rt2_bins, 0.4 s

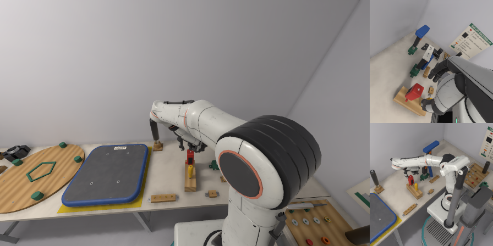R 485 86 1024, 0 0 -100, -6 -100 0, 70, tips 21 21 176, 33 112 178, 9 112 178, -14 57 94, -30 56 85. Base. Camera 27 151 1565, 79 -5 -62, -7 -100 0

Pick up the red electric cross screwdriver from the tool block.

0 142 127 96 128 130 122 145 128 133 128 128 125 128 128 122 128 128 128 128 128 128 128 128 128 128
